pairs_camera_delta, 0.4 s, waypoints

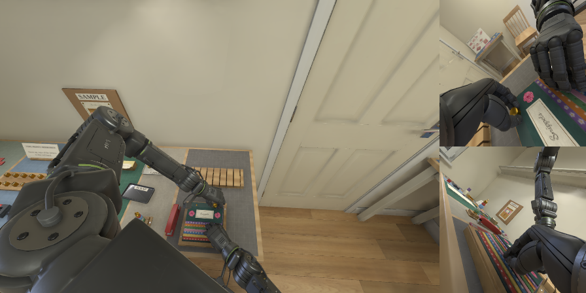R -52 332 652, -43 18 88, -51 -86 -7, 0, tips 11 35 101, 20 38 104, 3 40 105, -11 40 102, -23 40 92. L -17 253 714, 1 69 72, -100 -4 6, 11, tips 10 -24 104, 19 -46 104, 5 -49 105, -8 -36 47, -18 -35 43. Base. Head 33 46. Camera 739, 0 -69 -72

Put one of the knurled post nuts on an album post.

R: position x=+0 y=+1 z=+1 rotation rx=-0.2 ry=+0.0 rz=+0.0 thumb thumb_x=+0 thumb_y=+3 thumb_z=+0 index index_x=+0 index_y=+1 index_z=+0 middle middle_x=+0 middle_y=-1 middle_z=+0 ring ring_x=+0 ring_y=+0 ring_z=+0 little little_x=+0 little_y=+0 little_z=+0 | L: position x=-3 y=-4 z=+1 rotation rx=+0.2 ry=+33.3 rz=+35.1 grip=-11 thumb thumb_x=+3 thumb_y=-14 thumb_z=-3 index index_x=+0 index_y=+2 index_z=+0 middle middle_x=+0 middle_y=+3 middle_z=-1 ring ring_x=+0 ring_y=+1 ring_z=+0 little little_x=+0 little_y=+0 little_z=+0 | base forward=+0 left=+0 turn_left=+0.0
